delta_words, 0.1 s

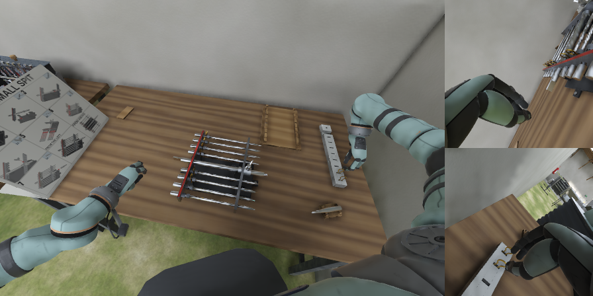R 462 532 359, 0 100 0, -17 0 -99, 13, tips 13 27 104, 18 53 105, 4 52 105. L -237 477 278, 0 78 62, -44 56 -70, 3, tips 13 -32 105, 18 -47 105, 3 -47 105. Base. Camera 614, 2 78 63, 100 -2 0

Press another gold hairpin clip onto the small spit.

R down 1 open 1t500500500i500500500m500500500 L right 0 open 1t500500499i500499500m500500501
